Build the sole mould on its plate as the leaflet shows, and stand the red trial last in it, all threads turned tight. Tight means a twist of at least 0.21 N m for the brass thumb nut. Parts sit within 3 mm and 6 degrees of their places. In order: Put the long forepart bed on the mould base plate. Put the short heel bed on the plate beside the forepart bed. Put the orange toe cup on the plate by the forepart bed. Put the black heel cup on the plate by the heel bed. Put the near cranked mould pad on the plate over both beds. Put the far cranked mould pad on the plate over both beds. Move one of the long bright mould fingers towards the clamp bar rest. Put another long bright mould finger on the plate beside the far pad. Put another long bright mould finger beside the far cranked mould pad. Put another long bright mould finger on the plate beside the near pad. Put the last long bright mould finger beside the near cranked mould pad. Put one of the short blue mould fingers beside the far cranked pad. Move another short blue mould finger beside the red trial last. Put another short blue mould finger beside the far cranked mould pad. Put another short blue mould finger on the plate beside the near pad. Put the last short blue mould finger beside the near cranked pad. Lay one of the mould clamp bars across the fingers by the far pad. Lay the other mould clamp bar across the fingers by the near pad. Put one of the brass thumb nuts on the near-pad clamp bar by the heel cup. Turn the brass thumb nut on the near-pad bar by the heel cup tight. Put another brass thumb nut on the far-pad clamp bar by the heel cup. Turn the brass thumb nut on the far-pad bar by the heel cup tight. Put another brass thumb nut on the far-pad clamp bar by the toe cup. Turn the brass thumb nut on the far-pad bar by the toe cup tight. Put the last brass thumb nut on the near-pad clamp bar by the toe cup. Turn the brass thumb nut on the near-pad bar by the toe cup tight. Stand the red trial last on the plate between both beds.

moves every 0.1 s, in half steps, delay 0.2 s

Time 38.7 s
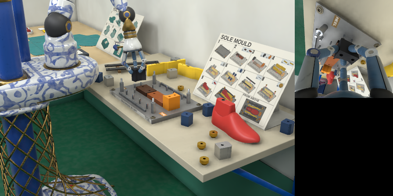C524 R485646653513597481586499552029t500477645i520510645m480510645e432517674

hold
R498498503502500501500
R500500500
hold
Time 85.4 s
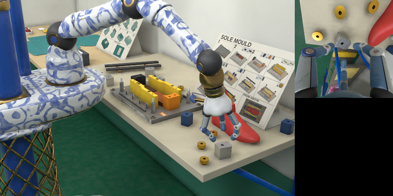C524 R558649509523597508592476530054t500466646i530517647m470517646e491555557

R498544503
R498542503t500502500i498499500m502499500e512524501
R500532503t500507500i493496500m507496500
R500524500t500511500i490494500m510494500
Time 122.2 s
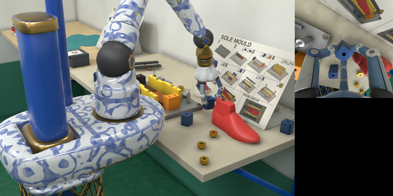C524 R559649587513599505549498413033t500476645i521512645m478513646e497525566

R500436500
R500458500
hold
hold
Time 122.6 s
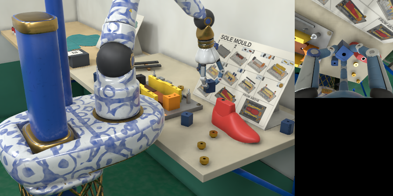C524 R559633587513599505549498413033t500476645i521512645m478513646e492520561

hold
Rt500522489i471486483
B500501500
B500507500
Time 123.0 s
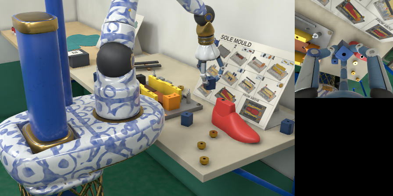C524 R559633587513599505549498413033t500476645i521512645m478513646e491520561

R500496500 B500514500
B500522500
B499528500
B499534500
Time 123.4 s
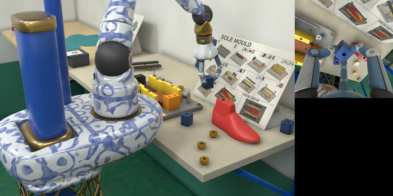C524 R556632592513599505549498413033t500476645i521512645m478513646e488520566

B499540501
R499498502 B499544501
B499545500
B500548500
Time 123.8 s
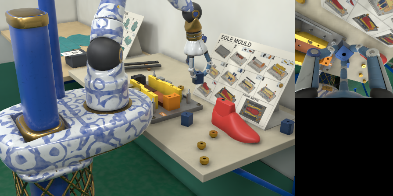C524 R547633607513599505549498413033t500476645i521512645m477513646e479520580

B500548501
Ri471487482m530482480 B499546501
B499545500
B499541500
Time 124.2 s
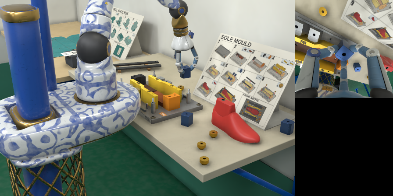C524 R536633625513599505549498413033t500476645i521512645m477513646e468520598

B499537500
B500530500
B500524500
B499517500
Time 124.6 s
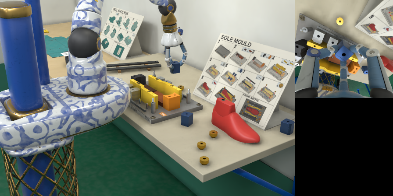C524 R527633639513599505549498413033t500476645i520513645m477512646e460520612

B499510500
hold
hold
Ri472486484m532484480
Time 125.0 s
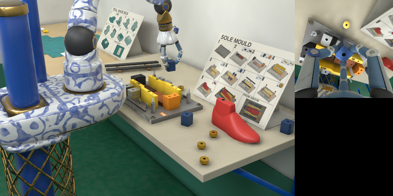C524 R524633643513599505549498413033t500476645i520513645m477512646e457520616

hold
hold
hold
R507504513500510500500
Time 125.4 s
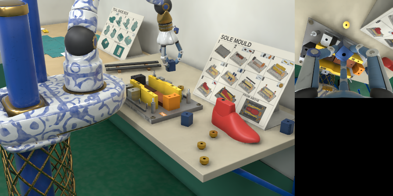C524 R524633643513599505549498413033t500476645i521513645m477512646e457520616

R515510529499524502500
R526518545500536503500
R533524556502544501500
R540530569500556500500
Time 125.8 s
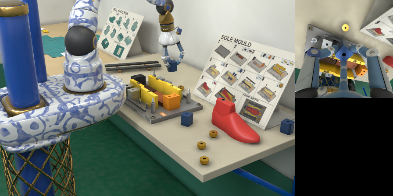C524 R528635649512599502534498406033t500476645i521513645m477512646e458526623

R546536581500566500500
R547544584500568500500
R547546579501566498500
R542548570502562497500
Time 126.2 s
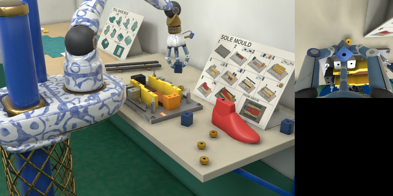C524 R538644665511599495488497401033t500476645i521513645m477512646e463546638

R533546556501552496500
R522542537501536496500
R513532520501518498500m532483479
R505516509503508500500
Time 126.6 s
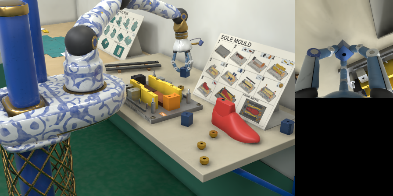C524 R545654677510599490451496413033t500476645i521513645m477512646e471566644

R502502501
hold
hold
hold
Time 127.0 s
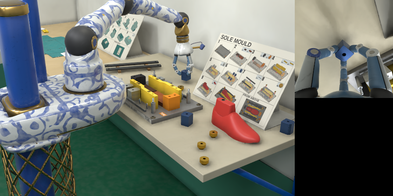C524 R546657678510599491448497414033t500476645i521513645m477512646e473568645

hold
R502508501502500504500
R505520504504500508500
R504522501
R501514498
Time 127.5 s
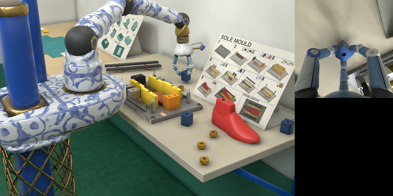C524 R546660679507599492448497414033t500476645i521513645m477512646e476570644

R498504499
hold
hold
R500502500t500511496i485492494m518491492
Rt500501500i499500500m501500500
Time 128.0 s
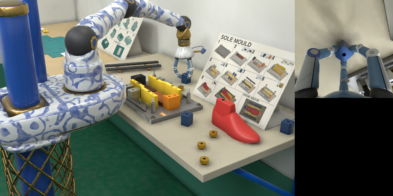C524 R546662679507599493448497414033t500476645i521513645m477512646e476571644

R500500500t500499500i501500500m499500500
Rt500498500i501501500m499500500
Rt500498500i501501500m499500500
Rt500497500i502501500m499501500
Rt500495500i504503500m497502500
Ri504502500
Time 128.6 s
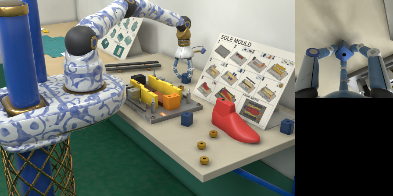C524 R546662679507599493448497414040t500473646i523514646m474514647e476571644

Rt500496501m498502500
hold
Ri501500501
hold
hold
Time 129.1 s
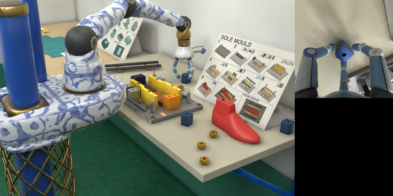C524 R546662679507599493448497414049t500468647i528516647m472516647e476571644

R501480498t500498500i502501500m498501500
R501460498500498503500
R500454497500488503500t500498500
R502458497499476502500
R501472498499460504500
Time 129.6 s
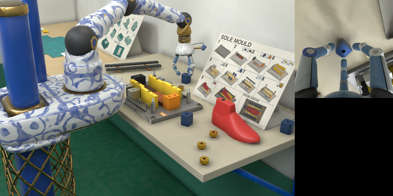C524 R546655679506600493452497412053t500466647i529517647m470517647e476567643

R501490498501448506500
R503496500499442504500
R500498500499442504500e508496496
R500498500501446506500
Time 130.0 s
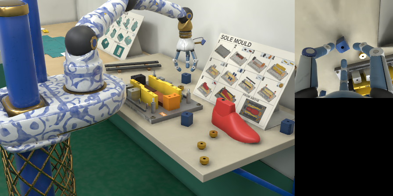C524 R547651678505600495487495401053t500465647i530517647m470517647e478563641

R501496498501448506500
R501496498500450503500
R500498500500452503500
R501498498502454504500
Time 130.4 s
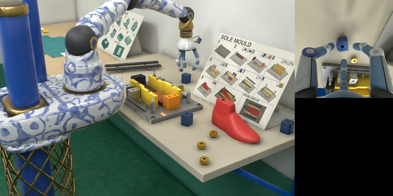C524 R547651678503600496528496404053t500465647i530517647m470517647e479562639

R501498498502456504500
R498498499502458501500
R500498500502458501500
R501498498500460503500
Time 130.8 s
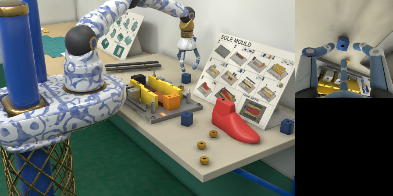C524 R546651679502600498559498419053t500465647i530517647m470517647e481560638

R501498498500462503500
R501498498502464501500
R500498500503466502500
R500498500503466502500
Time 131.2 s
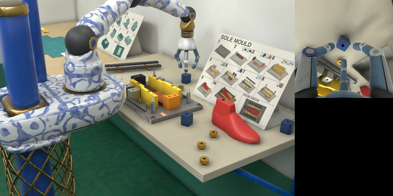C524 R547650678501600499580499441053t500465647i530517647m470517647e483559636

R500498500502466501500
R500498497502468501500
R501498498503470500500e501496498
R501498498503472500500
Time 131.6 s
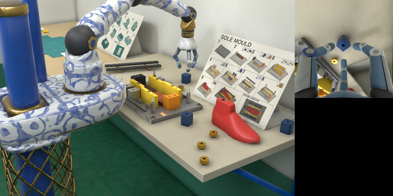C524 R547650678499600501593501463053t500465647i530517647m470517647e485557634

R500498500502472501500
R500498500502470501500
R500498500502470501500
R501498498501472498500
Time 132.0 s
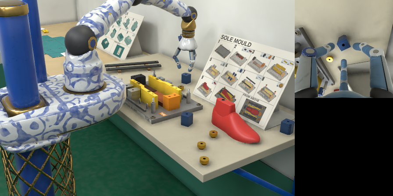C524 R547650678498600503599502486053t500465647i530517647m470517647e486557634

R501500498503472500500
R500500500502472501500
R501498498502472501500
R500498500503472500500
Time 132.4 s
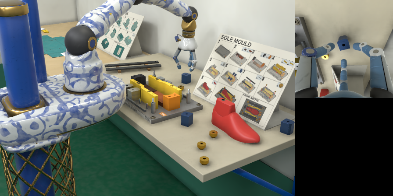C524 R547650678498600503600502508053t500465647i530517647m470517647e487556632

R501498498503472500500
R500498497503472500500
R500498500503472500500
R500498500503472500500
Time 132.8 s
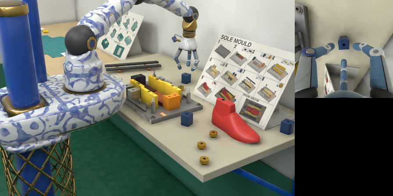C524 R547650678497600505596502529053t500465647i530517647m470517647e488555631

R501500498503472500500
R501500498503472500500
R498500499503472500500
R501498498503472500500
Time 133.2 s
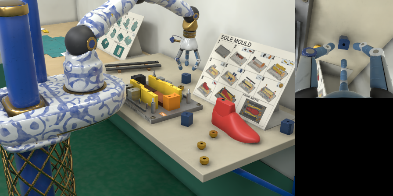C524 R547649678496600506587500550053t500465647i530517647m470517647e490554629

R501498498503472500500
R501500498503470500500
R501500498503470500500
R501500498504472498500
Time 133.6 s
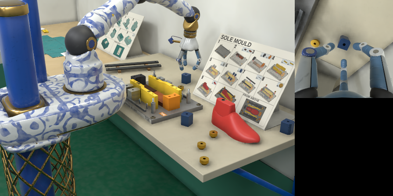C524 R547649678495600507573499568053t500465647i530517647m470517647e492554628

R500498500504472498500
R498498499503472500500
R501500498503472500500
R501500498504472498500
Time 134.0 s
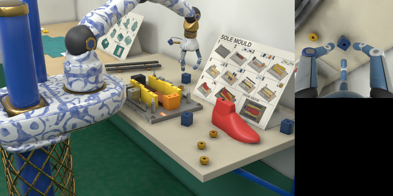C524 R547649678494599509557496582053t500465647i530517647m470517647e493553626

R501498498504472498500
R501498498504470498500
R501500498502470497500
R500500500504472498500
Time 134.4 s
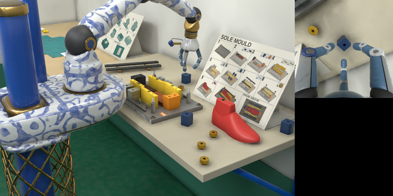C524 R547649677493599510537493593053t500465647i530517647m470517647e495553624

R501500498504472498500e502500497
R501500498504472498500
R500500500504472498500
R501498498504472498500
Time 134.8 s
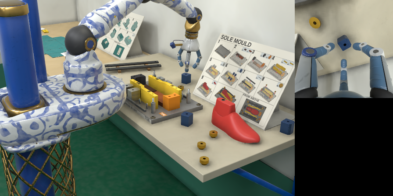C524 R548649677492599511515490598053t500465647i530517647m470517647e495553623

R501498498504472498500
R501500498504472498500
R501500498504470498500
R501500498504470498500
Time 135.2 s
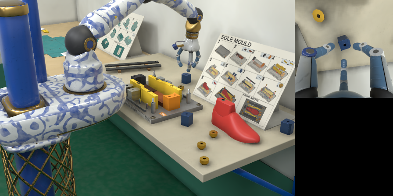C524 R548649677491599513494487599053t500465647i530517647m470517647e497552621

R501500498504472498500
R500500500504472498500
R500500497505472496500
R500500497505472496500
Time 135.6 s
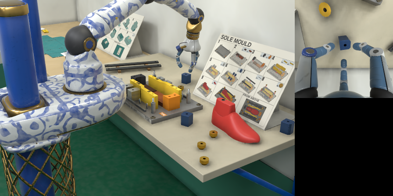C524 R548649677490599513471484594053t500465647i530517647m470517647e499553620

R500498500504472498500
R501500498504472498500
R501500498505474496500
R501500498504476498500
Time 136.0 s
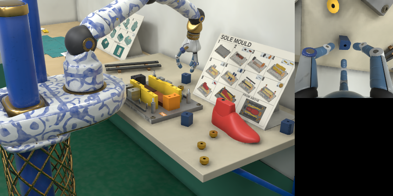C524 R548650677489598515451482585053t500465647i530517647m470517647e501553618

R501500498502478497500
R501502498501488498500
hold
hold
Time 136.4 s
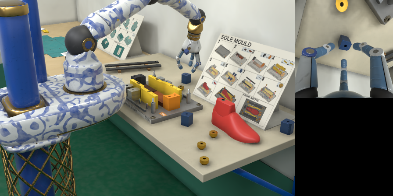C524 R548650676488598515439481577053t500465647i530517647m470517647e502553617

hold
R500498500
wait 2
R499498502
hold
R500500500
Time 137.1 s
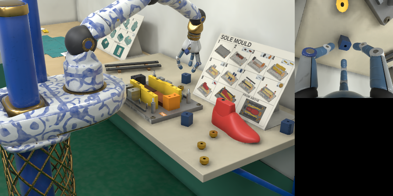C524 R548650676488598515439481577053t500465647i530517647m470517647e502553617

hold
R500502500
R499516502500498500500
R498534503
R499544502500498500500
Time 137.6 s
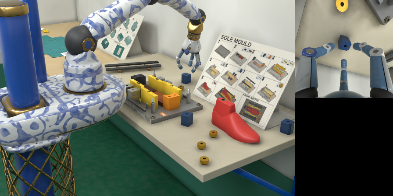C524 R548650677488598515439481577053t500465647i530517647m470517647e502554617

R499542502t500503500i497498500m503498500
R500532500t500509500i492496500m508496500
R500520500t500513500i489494500m511494500
R500510500t500513500i489494500m511494500
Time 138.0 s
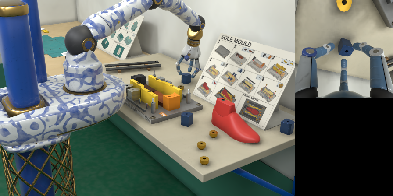C524 R548659677488598515438481576050t500467647i529516647m471517647e504559618

Rt500501499i496498498m503498498
Rt500505496i486493493m513493493
Rt500513492i475488486m524487486
Rt500520489i469484480m531484481
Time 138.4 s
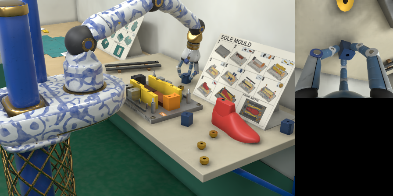C524 R548661677488598515438481576036t500478646i525512648m476513647e504560619

Rt500515492m530487482
R500488500i470488482m530488482
R498468499i470490483
R488448499500498500500i470491484
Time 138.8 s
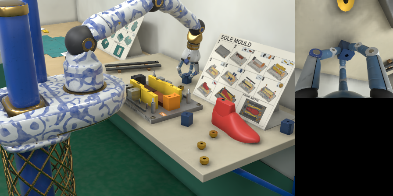C524 R548661677488598515438481576027t500484643i523507645m477509645e504560619

R477434497500494500500t500512493
R462436496500492500500
R446450494500492500500e466440494
R439470494500492500500
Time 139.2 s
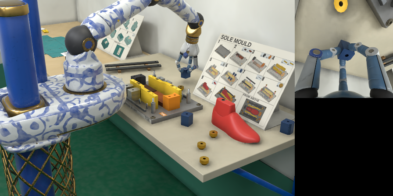C524 R544650677488598515435481574027t500484642i523507645m477509645e500549616

R445484496500492500500i470492483m531488481
R446496494499492502500
R439502494499492502500
R441508495499494502500
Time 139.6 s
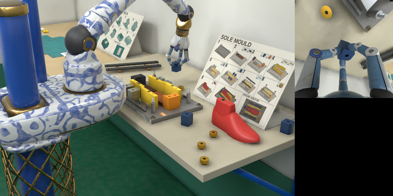C524 R532645676488598514431481570027t500484642i522507645m477509645e493540615

R452514496499496502500t500511494i469493483
R471514498
R488506499502498501500
Rm532489481
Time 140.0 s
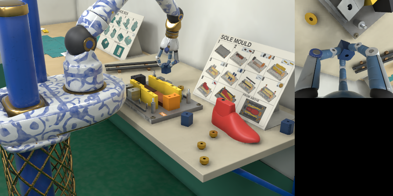C524 R521648675486598513428481567027t500484642i522508645m477508645e490537615

hold
hold
B500498500
Rm533490480 B500490500
